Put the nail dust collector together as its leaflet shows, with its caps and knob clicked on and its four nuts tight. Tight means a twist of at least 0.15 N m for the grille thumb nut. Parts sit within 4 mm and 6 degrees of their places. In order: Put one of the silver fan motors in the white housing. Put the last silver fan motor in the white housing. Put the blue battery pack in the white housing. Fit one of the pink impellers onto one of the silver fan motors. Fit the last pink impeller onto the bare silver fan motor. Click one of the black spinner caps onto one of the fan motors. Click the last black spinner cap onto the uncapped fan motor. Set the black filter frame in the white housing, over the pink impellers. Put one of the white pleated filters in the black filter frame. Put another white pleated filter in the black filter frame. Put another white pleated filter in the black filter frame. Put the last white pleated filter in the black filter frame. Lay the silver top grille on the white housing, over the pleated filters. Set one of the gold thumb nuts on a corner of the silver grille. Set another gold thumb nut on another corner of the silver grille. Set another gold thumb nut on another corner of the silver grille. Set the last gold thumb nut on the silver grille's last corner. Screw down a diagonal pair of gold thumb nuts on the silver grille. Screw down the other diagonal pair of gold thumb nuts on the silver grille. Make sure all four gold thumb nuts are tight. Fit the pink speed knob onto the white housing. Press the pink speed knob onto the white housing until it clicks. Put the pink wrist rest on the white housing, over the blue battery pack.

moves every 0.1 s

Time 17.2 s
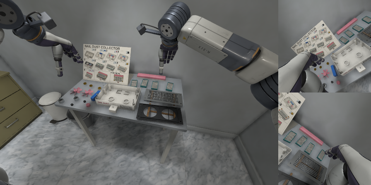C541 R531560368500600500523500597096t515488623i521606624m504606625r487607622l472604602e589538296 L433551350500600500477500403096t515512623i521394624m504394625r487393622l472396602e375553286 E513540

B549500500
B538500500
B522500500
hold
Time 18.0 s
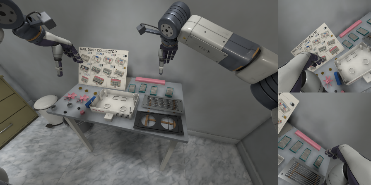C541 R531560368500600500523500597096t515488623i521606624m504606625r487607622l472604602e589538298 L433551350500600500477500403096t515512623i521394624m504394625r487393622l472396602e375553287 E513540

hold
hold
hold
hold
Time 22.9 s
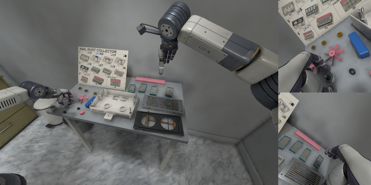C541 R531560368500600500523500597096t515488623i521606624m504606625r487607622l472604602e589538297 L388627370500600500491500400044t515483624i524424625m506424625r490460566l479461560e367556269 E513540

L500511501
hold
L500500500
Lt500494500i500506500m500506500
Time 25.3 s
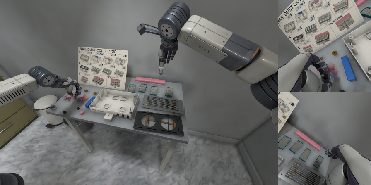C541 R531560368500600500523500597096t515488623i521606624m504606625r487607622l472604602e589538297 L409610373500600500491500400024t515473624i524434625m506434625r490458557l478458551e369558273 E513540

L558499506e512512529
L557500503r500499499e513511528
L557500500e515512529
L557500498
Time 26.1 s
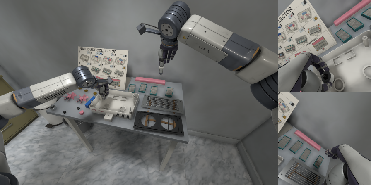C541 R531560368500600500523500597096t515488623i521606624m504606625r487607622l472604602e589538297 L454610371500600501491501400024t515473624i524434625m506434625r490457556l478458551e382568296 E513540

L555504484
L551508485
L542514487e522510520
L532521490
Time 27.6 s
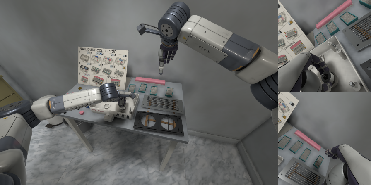C541 R531560368500600500523500597096t515488623i521606624m504606625r487607622l472604602e589538297 L477625364501600500490501401024t515473624i524434625m506434625r490457556l478458551e396579307 E513540

L500503499
L500504500
L500505500
L500504500
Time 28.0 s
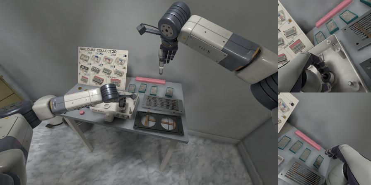C541 R531560368500600500523500597096t515488623i521606624m504606625r487607622l472604602e589538297 L477626363500600500491500400024t515473624i524434625m506434625r490457556l478458551e397579308 E513540

L500503500
hold
hold
hold
L500502499
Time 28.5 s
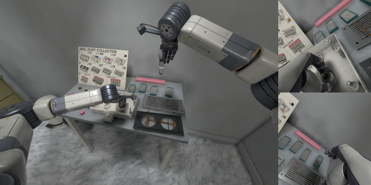C541 R531560368500600500523500597096t515488623i521606624m504606625r487607622l472604602e589538297 L477627363500600500491500400024t515473624i524434625m506434625r490457556l478458551e397580307 E513540

L500505499
hold
L500502500
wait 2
L500501500t500490498i499505499m500505499
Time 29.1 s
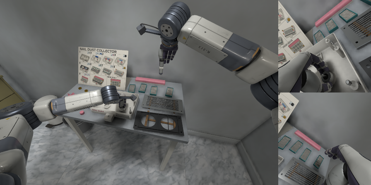C541 R531560368500600500523500597096t515488623i521606624m504606625r487607622l472604602e589538297 L477628363500600500491500400024t515473624i524434625m506434625r490457556l478458551e397580307 E513540

L500500500t500499500i500500501m500501500
Lt500502500i500498500m500498500
L500499500t500504500i500496500m500496500
Lt500509500i500490499m500490500r500501502l500501501
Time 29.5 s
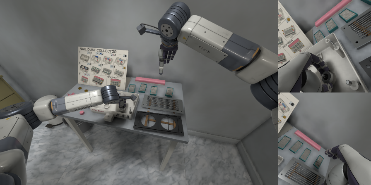C541 R531560368500600500523500597096t515488623i521606624m504606625r487607622l472604602e589538297 L477628363500600500491500400029t515476624i524432626m506432625r490457556l478458551e397580307 E513540

Lm500489500r500502506l501502505
Lt500505500m500494500r500501505l500501503
Li500499500r500501503l501502505
Lm500501500r500500502l500500503
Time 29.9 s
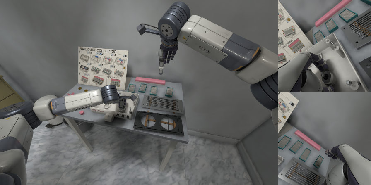C541 R531560368500600500523500597096t515488623i521606624m504606625r487607622l472604602e589538297 L477628363500600500491500400046t515483624i524423625m506423625r490459561l478460555e397580307 E513540

L499495500r500500502l500500502
L498485500r500500502l500500502
L488475500r500500502
L473470500r500500502
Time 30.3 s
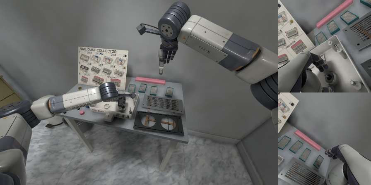C541 R531560368500600500523500597096t515488623i521606624m504606625r487607622l472604602e589538297 L476624363500600500491500400045t515483624i524423625m506423625r490459563l478460558e395578307 E513540

L457473501r500500502l501500501
L446480500r500500502
L441489500l501501501
L439495500
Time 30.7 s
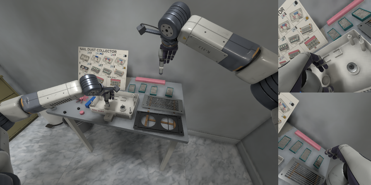C541 R531560368500600500523500597096t515488623i521606624m504606625r487607622l472604602e589538297 L456615363500600500491500400045t515483624i524423625m506423625r490459566l479460559e382570295 E513540

L439499501
L438499501
L439500501
L439500501
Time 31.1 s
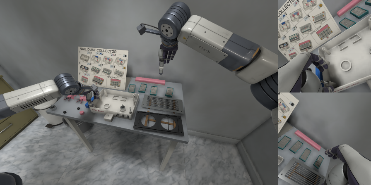C541 R531560368500600500523500597096t515488623i521606624m504606625r487607622l472604602e589538297 L432614364500600500491500400045t515483624i524423625m506423625r490460566l479461560e372562279 E513540

L440500500
L439499500
L438500501
L438500501
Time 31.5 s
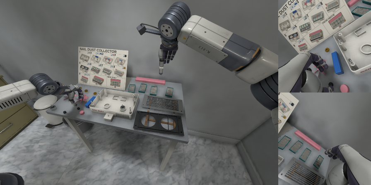C541 R531560368500600500523500597096t515488623i521606624m504606625r487607622l472604602e589538297 L408614364500600500491500400045t515483624i524423625m506423625r490460566l479461560e367554267 E513540

L438500500
L438500500e496493485
L439502500
L441504501
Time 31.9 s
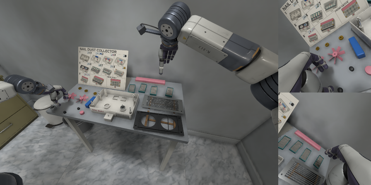C541 R531560368500600500523500597096t515488623i521606624m504606625r487607622l472604602e589538297 L384614364500600500491500400045t515483624i524423625m506423625r490460566l479461560e366551261 E513540

L446507501
L456510500
L469513500
L481516500
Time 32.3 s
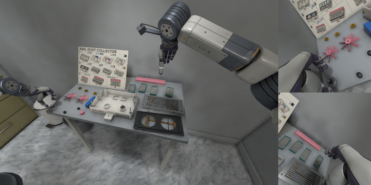C541 R531560368500600500523500597096t515488623i521606624m504606625r487607622l472604602e589538297 L367617364500600500491500400045t515483624i524423625m506423625r490460566l479461560e366551261 E513540

L491514500
L496508500
L499503500
hold
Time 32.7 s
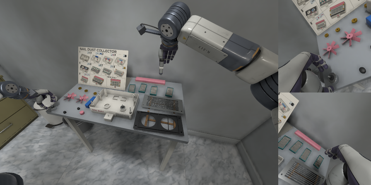C541 R531560368500600500523500597096t515488623i521606624m504606625r487607622l472604602e589538297 L363622364500600500491500400045t515483624i524423625m506423625r490460566l479461560e366552262 E513540

hold
L501505501501500500500
L502511501501501500500
L502516501
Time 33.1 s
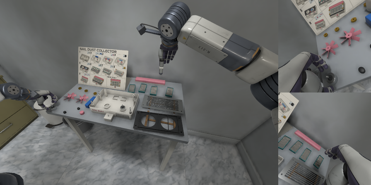C541 R531560368500600500523500597096t515488623i521606624m504606625r487607622l472604602e589538297 L364624365500600500490500400045t515483624i524423625m506423625r490460566l479461560e366552263 E513540

L501515501
L501514500
L500511500
L500507500
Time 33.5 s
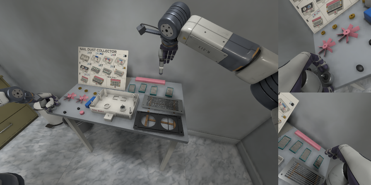C541 R531560368500600500523500597096t515488623i521606624m504606625r487607622l472604602e589538297 L364629365500600500490500401045t515483624i524423625m506423625r490460566l479461560e366554264 E513540

hold
hold
Lt500494500i500506500m500506500
Lt500488500i500512500m500512500
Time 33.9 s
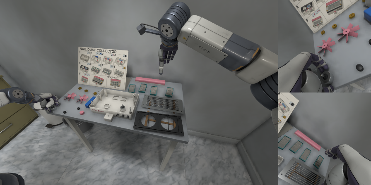C541 R531560368500600500523500597096t515488623i521606624m504606625r487607622l472604602e589538297 L364630365500600500490500401043t515482624i524425625m506425625r490460566l479461560e366554264 E513540

Lt500488500i500512500m500512500
Lt500490500i500505500m500505500
Lt500499500i499500500
Lt501492498i499504499m500504498r500500499l500500499
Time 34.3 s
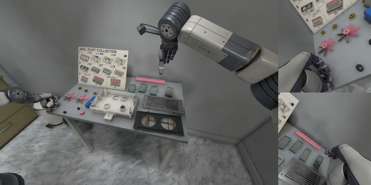C541 R531560368500600500523500597096t515488623i521606624m504606625r487607622l472604602e589538297 L364630365500600500490501401027t515475625i524433626m506433626r490460566l479461560e366554264 E513540

Lt501484494i499509497m500509496r500500497l500500497
Lt502479493i499511497m500511496l501500497
Lr500500497
Lt502479494i498511497m499512496r500500497l501499497
